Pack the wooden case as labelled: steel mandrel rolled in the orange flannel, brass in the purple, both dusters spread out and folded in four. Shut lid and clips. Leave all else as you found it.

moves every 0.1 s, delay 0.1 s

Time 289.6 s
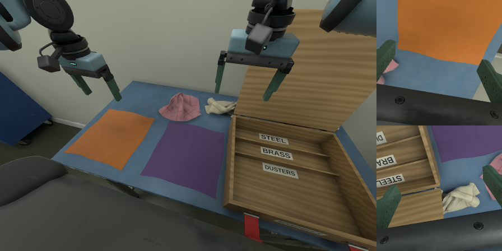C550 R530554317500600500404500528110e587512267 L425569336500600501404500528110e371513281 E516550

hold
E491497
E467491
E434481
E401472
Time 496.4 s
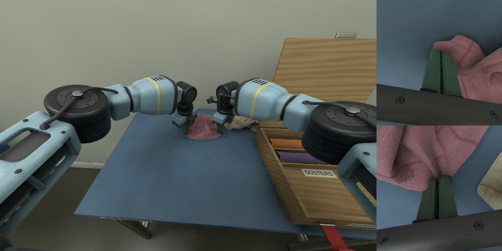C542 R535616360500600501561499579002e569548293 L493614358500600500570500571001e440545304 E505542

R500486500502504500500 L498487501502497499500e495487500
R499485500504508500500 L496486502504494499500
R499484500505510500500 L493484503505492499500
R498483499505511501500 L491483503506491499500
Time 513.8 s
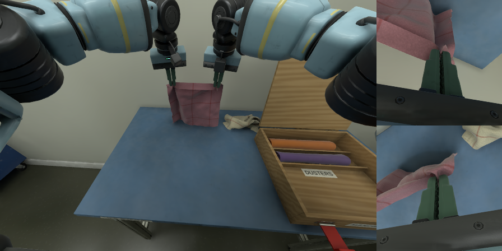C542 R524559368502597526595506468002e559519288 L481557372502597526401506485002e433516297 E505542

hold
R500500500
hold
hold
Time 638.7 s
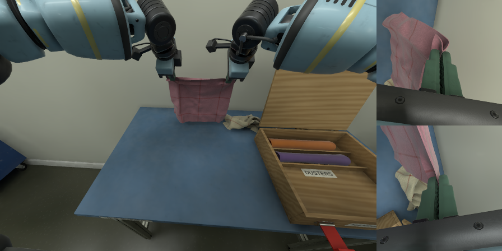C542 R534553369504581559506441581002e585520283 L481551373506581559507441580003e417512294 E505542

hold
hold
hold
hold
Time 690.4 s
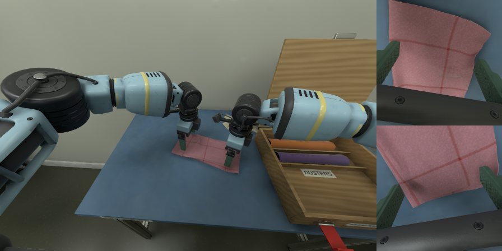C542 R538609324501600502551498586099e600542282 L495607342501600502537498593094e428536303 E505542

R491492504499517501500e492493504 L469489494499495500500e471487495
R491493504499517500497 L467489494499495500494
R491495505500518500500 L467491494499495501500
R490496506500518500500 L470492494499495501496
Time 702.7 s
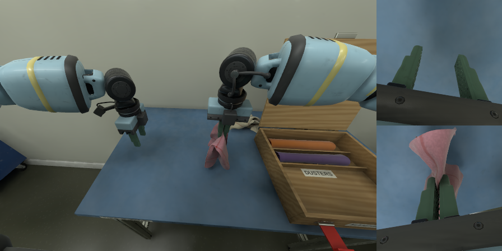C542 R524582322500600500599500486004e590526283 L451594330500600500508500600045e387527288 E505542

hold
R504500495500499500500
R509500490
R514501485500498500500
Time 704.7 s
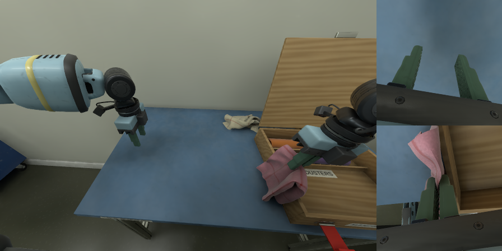C542 R572586295482598502598519492004e635539239 L451594330500600500508500600045e388526288 E505542

R524502497501500504500
R524503498501499504500
R524503498500499504500
R524503498500500504500
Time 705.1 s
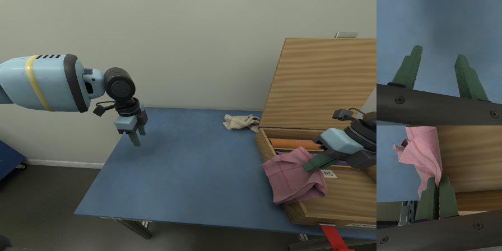C542 R582587294476597502597524493004e638542232 L451594330500600500508500600045e388526288 E505542

R523504498500500503500
R524506498500500503500
R524507498
R523508498500500502500
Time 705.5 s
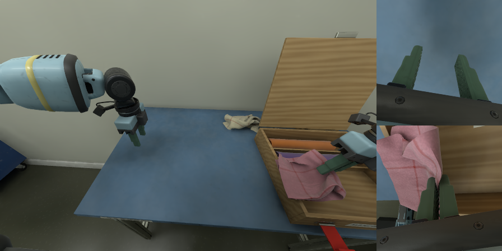C542 R593590293471596502595529493004e640546223 L451594330500600500508500600045e388526288 E505542

R522508498500500502500
R521509498
R520510498
R518511498
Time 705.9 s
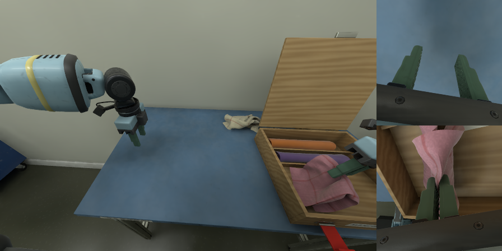C542 R601593293469595502595531493004e640547219 L451594330500600500508500600045e388526288 E505542

R516510499
R512508499
R508506499
R504503500
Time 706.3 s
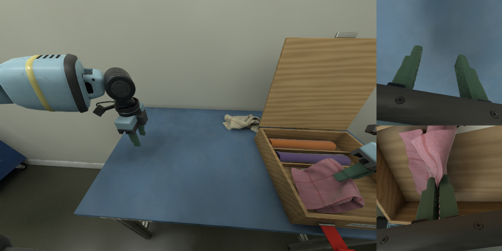C542 R608597292470595502595530492004e641548217 L451594330500600500508500600045e388526288 E505542

hold
hold
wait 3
R499499500
hold
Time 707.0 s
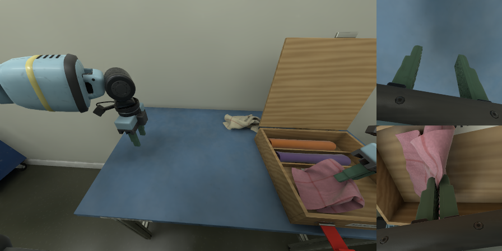C542 R608597292470595502595530492004e641548216 L451594330500600500508500600045e388526288 E505542

hold
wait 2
R504501500
R507503500
R511505500
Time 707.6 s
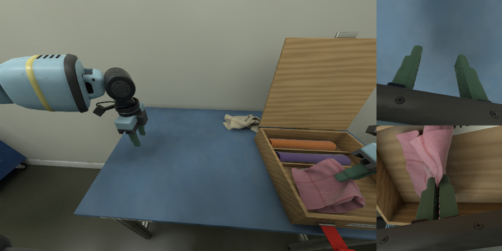C542 R609598292470595502595530492004e641548216 L451594330500600500508500600045e388526288 E505542

R514506500500500499500
R517507499
R519508499500500499500
R520510500500500498500
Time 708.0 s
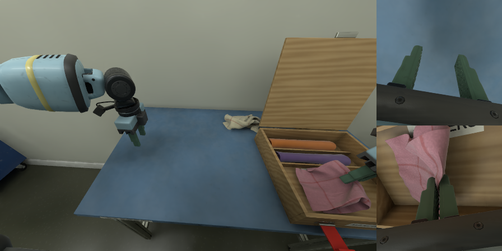C542 R615600292471596502595530492004e641549215 L451594330500600500508500600045e388526288 E505542

R519510500500500497500
R519510499500500497500
R519511499500500497500
R518510499500500498500
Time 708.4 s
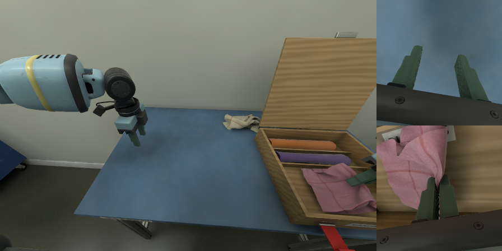C542 R625605292475597502596525492004e641549214 L451594330500600500508500600045e388526288 E505542

R517509499500500498500
R517508499500500498500
R516507499500499498500
R513506499500499498500
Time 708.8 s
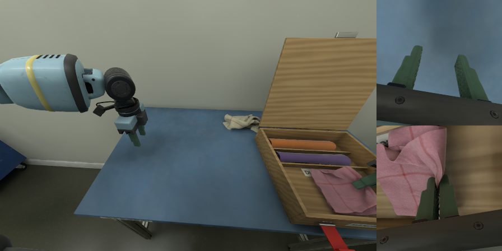C542 R631608291477597502597523492004e641550214 L451594330500600500508500600045e388526288 E505542

R511505499500500498500
R508504499500500498500
R506503499
hold
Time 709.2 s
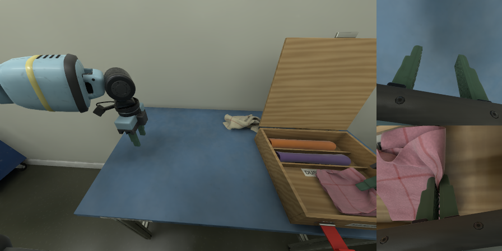C542 R636610291480598502598520493004e641550214 L451594330500600500508500600045e388526288 E505542

hold
R500500500
hold
R500500500500500500510
R501500500500500499506
R501501500500500498509
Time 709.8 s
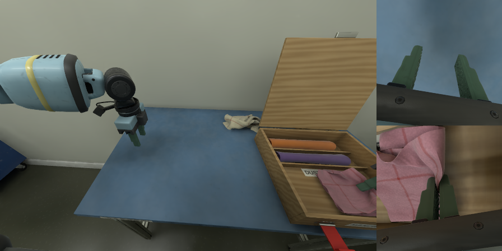C542 R636611291480598502598520493006e641550214 L451594330500600500508500600045e388526288 E505542

R502501500500500496500
R503501500499500494500
R506501500499500493500
R509501499500499493500
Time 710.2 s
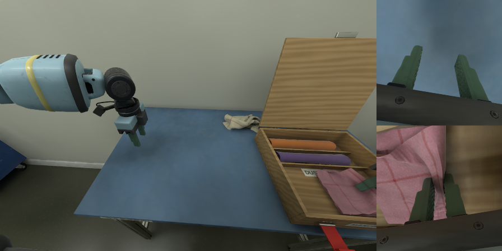C542 R637611291487599501599513492015e641550215 L451594330500600500508500600045e388526288 E505542

R511501499500500494500
R512501499499500495500
R511500499499500496500
R511500499500500496500
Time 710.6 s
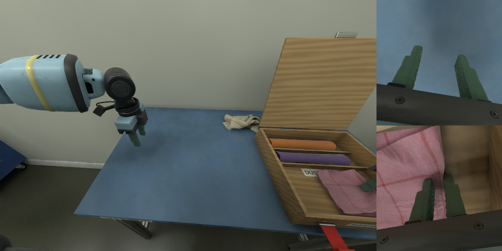C542 R641612291495600501600505493015e641550215 L451594330500600500508500600045e388526288 E505542

R511500499500500496500
R510500499500500497500
R507499499
R505498500
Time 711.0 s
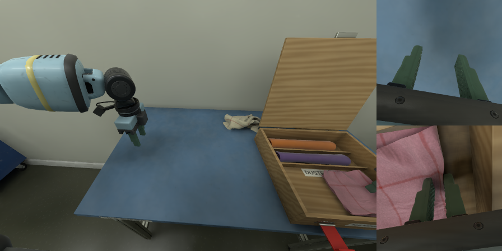C542 R646612290500600500600500493015e641550214 L451594330500600500508500600045e388526288 E505542

R503498500
hold
hold
R499496500
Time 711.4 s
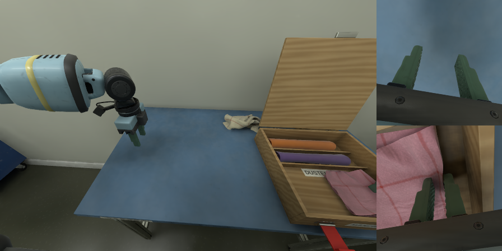C542 R648611290500600500600500493015e641550214 L451594330500600500508500600045e388526288 E505542

R499492500
R500487500
R499484500500501500509
R496481501
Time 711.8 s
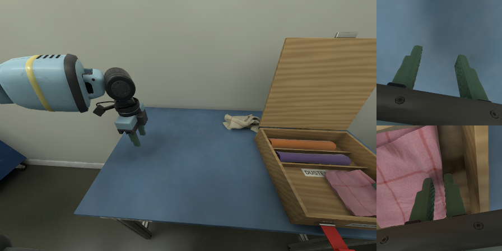C542 R647606290500600501600500492017e641549214 L451594330500600500508500600045e388526288 E505542

R493481501499500500520
R486481502
R479482503500500500516
R476485503
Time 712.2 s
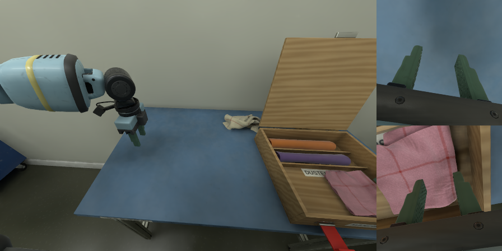C542 R643599291500600500600500492044e641549214 L451594330500600500508500600045e388526288 E505542

R476489503500500500513
R477492503
R479495503500500500506
R483497502
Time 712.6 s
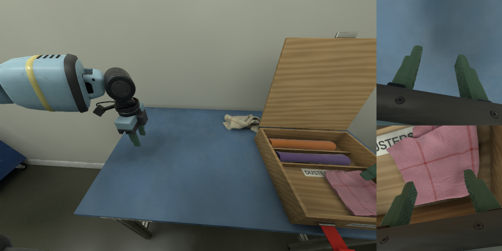C542 R633594292501600500600499492069e641548216 L451594330500600500508500600045e388526288 E505542

R487499501
R493500501
hold
hold
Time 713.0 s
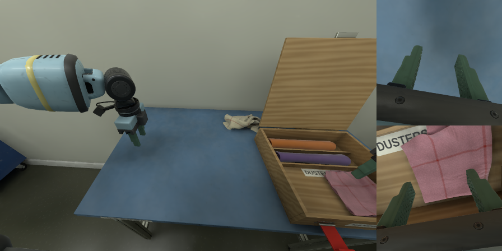C542 R628593292501600500600499492070e641548218 L451594330500600500508500600045e388526288 E505542

hold
R501502494500500500488
R502506487500500500465
R502510480
R503514477500500500469
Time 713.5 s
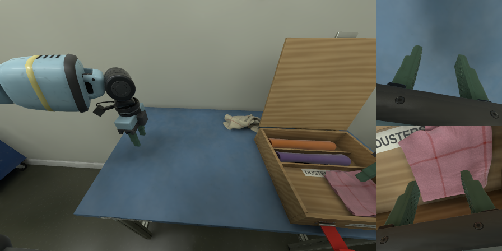C542 R629595290501600500600499492049e641548215 L451594330500600500508500600045e388526288 E505542

R503517478500500499500
R502519480499500497491
R502521483499500496500
R502522488500500495500
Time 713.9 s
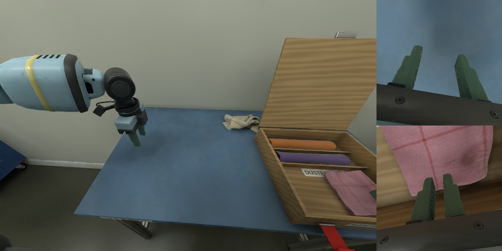C542 R629602281503600500600497492012e641549206 L451594330500600500508500600045e388526288 E505542

R501519494500500496500
R501515498
R501510500
R500507500
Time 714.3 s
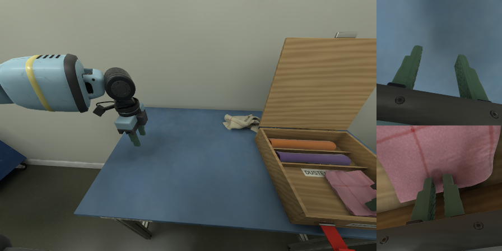C542 R630610277508600500599492492012e641550203 L451594330500600500508500600045e388526288 E505542

R500506500
R500505500
R500503500
R500503500500500500510
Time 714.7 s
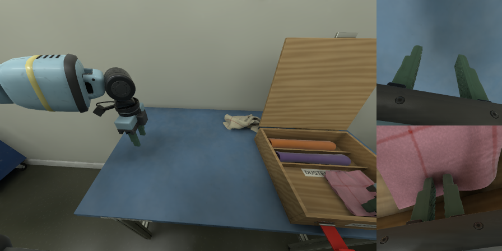C542 R630612277508600500599492492012e641550203 L451594330500600500508500600045e388526288 E505542

R503503500
R505502499500500501518
R506501499500500502500
R507501499500500502512
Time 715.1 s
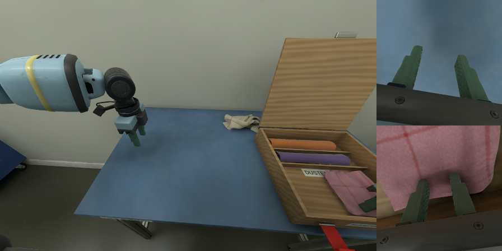C542 R631613277507600500599493492034e641550203 L451594330500600500508500600045e388526288 E505542

R508501499
R507501499500500501512
R507501499500500501500
R507501499500500501513e500504499 Le500499500
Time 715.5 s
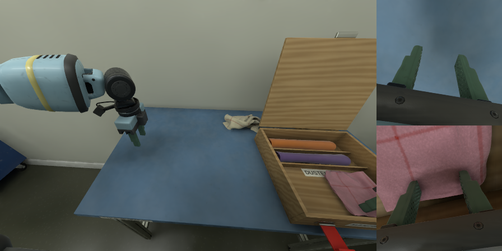C542 R634613277505600500600495492057e641550202 L451594330500600500508500600045e388526288 E505542

R508501499
R507501500500500501510
R507501499
R506501499
